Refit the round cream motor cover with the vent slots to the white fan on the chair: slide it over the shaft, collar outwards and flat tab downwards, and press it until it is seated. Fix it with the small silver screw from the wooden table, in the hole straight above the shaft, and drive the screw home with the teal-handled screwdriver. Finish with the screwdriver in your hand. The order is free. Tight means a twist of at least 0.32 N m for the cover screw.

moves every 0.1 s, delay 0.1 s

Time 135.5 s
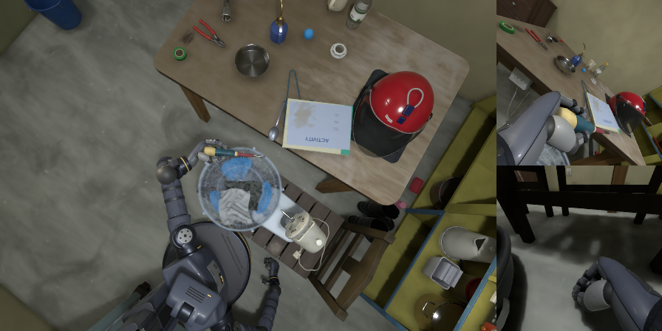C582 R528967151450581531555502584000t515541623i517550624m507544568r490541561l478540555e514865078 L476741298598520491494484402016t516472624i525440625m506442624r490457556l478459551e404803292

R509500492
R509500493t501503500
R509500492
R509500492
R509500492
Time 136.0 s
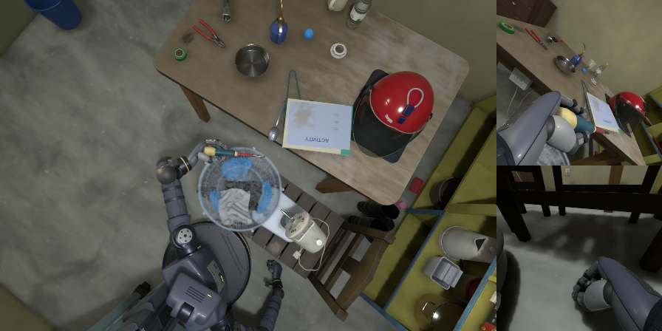C582 R533967147450581531555502584000t514540624i517552625m507544568r490541561l478540555e516864078 L476741298598520491494484402016t516472624i525440625m506442624r490457556l478459551e404803292

R508500492
R508500492
R508500492
R508500493
R507500494
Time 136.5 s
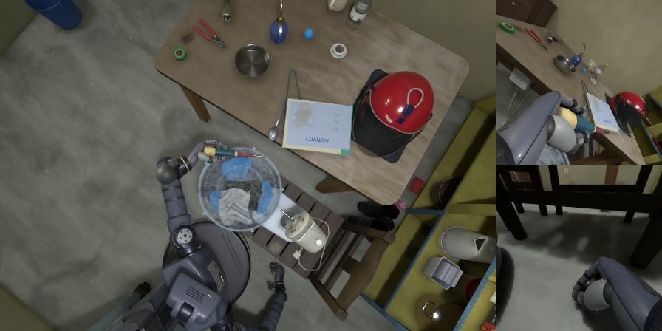C582 R537967143450581531555502584000t514540624i517552625m507544568r490541561l478540555e517864078 L476741298598520491494484402016t516472624i525440625m506442624r490457556l478459551e404803292

R506500495
R505500496
R503500498t501502499
R501500499
hold
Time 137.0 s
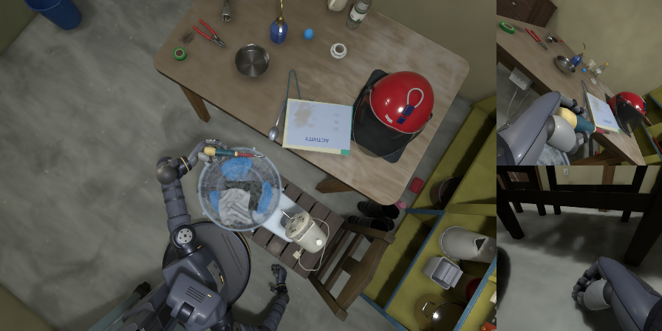C582 R540967140450581531555502584000t514540624i517552625m507544568r490541561l478540555e517864079 L476741298598520491494484402016t516472624i525440625m506442624r490457556l478459551e404803292

hold
hold
R499497500
R499493501500500499500
R499492500498500496500
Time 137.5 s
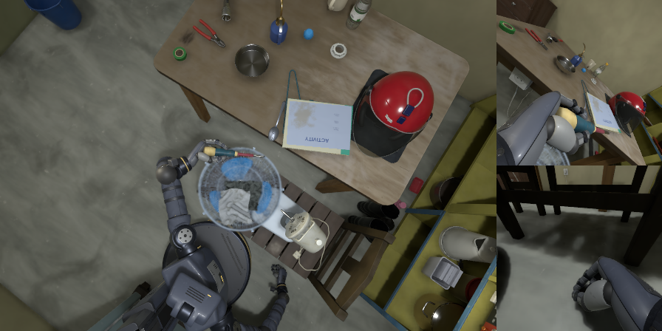C582 R540966140450581531555502584000t514540624i517552625m507544568r490541561l478540555e518863078 L476741298598520491494484402016t516472624i525440625m506442624r490457556l478459551e404803292

R500493500495500493500
R501495499493500489500
R502496499492500487500
R501496499491500486500
R502496500491500485500
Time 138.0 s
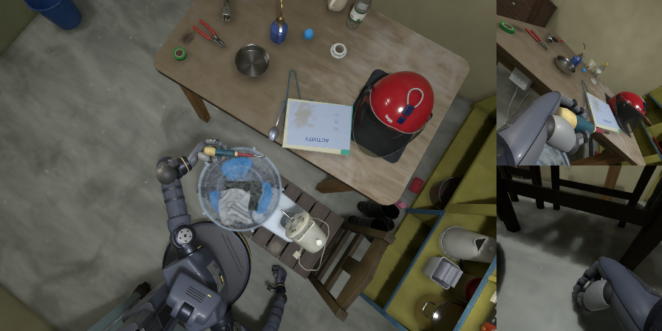C582 R541964140463590523555501583000t514540624i517552625m507544568r490541561l478540555e518858070 L476741298598520491494484402016t516472624i525440625m506442624r490457556l478459551e404803292

R502496500491500485500
R502496499491500485500i501497499
R502496499491500485500
R502497499492500486500
R501498499493500490500e513493507
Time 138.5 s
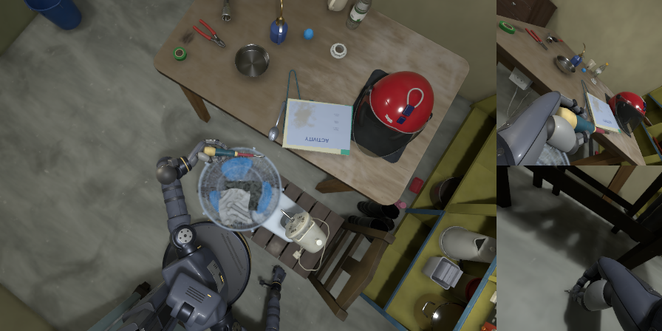C582 R543962139489599507555500583000t514540624i517552625m507544568r490541561l478540555e525851068 L476741298598520491494484402016t516472624i525440625m506442624r490457556l478459551e404803292

R501499499495500493500
hold
Lt504472490i496518492m500512494
R500500500
hold
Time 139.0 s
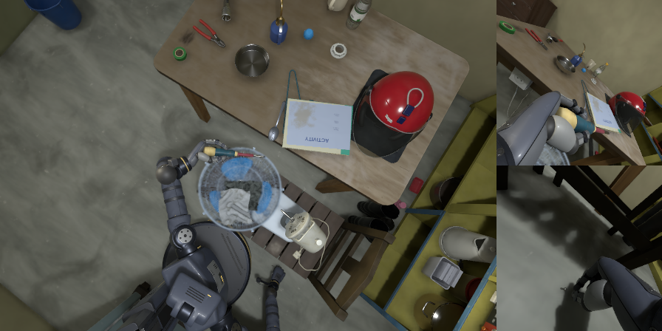C582 R543961138500600500555500583000t515540624i517552625m507544568r490541561l478540555e528849070 L476741298598520491494484402016t516472624i525440625m507442624r490457556l478459551e404803292

Ri500498499 Lm498510495
Rt500497501i499506502m500500501
Rt500483503i497524504m500500502r500500501
Rt499466503i498539502m500500504r500500502l501500501 Lm499511494
Rt501460500i499540498m499500505l500500502
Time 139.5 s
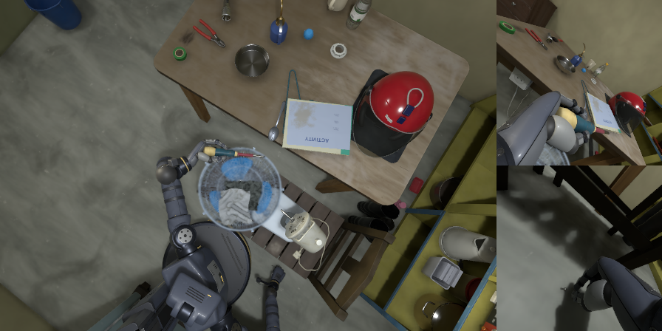C582 R543961138500600500555500583001t515536625i516560627m507544569r490541561l478540555e528849070 L476741298598520491494484402016t516472624i524440625m506442624r490457556l478459551e404803292

Rt501466497m500499503r500500502l500500503
Rt501478496m500500502r500500502l500500502
Rt500487497i500513496m500500501r500500502l500500502
Rr500500502
Rt500500501i500505499r500499502l501499502
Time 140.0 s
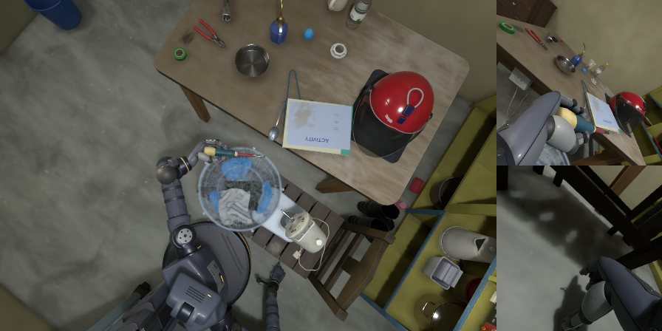C582 R543961138500600500555500583065t515490624i515597626m506543574r490541564l478540558e528849070 L476741298598520491494484402016t516472624i524440625m506442624r490457556l478459551e404803292

Rt500514501i500493500l501499501 Lt505471489m500512494
Rt500516500i500489500
Rt500514497i500489496
Rt500510492i500490489
Rt501512484i501488483 Lm498511495
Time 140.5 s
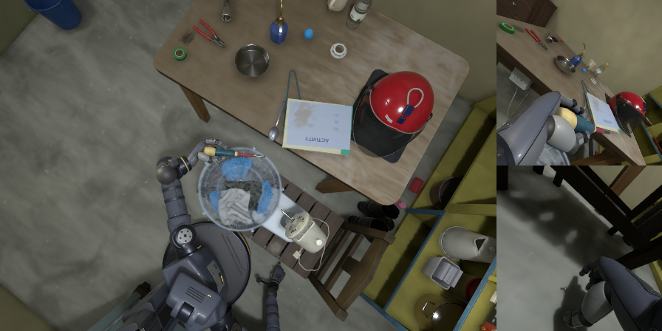C582 R543961138500600500555500583046t515505622i515588623m506543574r490540566l479539560e528849070 L476741298598520491494484402016t517472624i524440625m508442624r490457556l478459551e404803292

Ri501489486
Rt501511490i502490492
Rt500511496i501490498 Lm499512494
Rt501510499i501489500
Rt501509499i500495500
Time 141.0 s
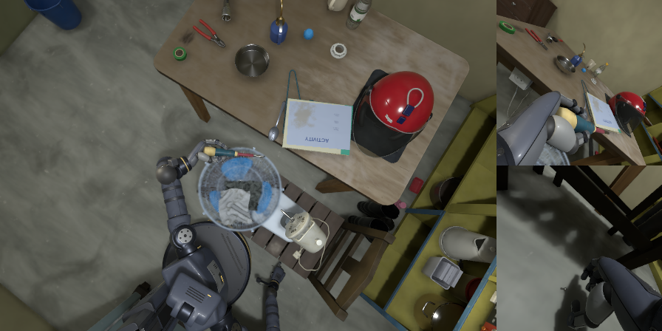C582 R543961138500600500555500583020t517522607i517570608m506543574r490540566l479539560e528849070 L476741298598520491494484402016t517472624i524440625m506442624r490457556l478459551e404803292

Rt501506500i501496500
Rt500498499i501496498m500500499r500500499l500500499
Rt499497500i500498500m500500501r501500500l501500500
Rt500501500r501500500l501500500
Rt500503500m500500501r500500501l500500501
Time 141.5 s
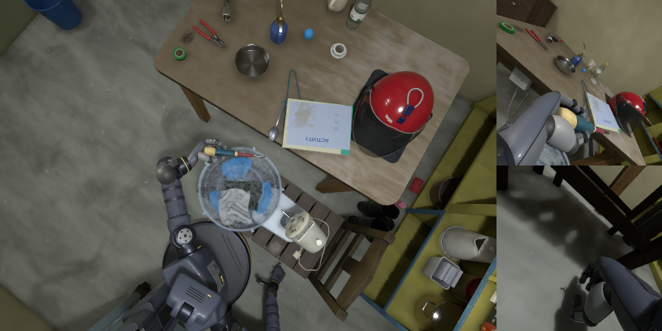C582 R543961138500600500555500583012t517526606i518564607m506543574r490540566l479539559e528849070 L476741298598520491494484402016t517472624i524440625m506442624r490457556l478459551e404803292

Ri500499500
Rt501506497i502492497m500500498r499500498l500500498
Rt501500500i500499500m500501500r499500500l500500499
Rt500500501r500500501
Ri499504502m500500501r500500501l500500501
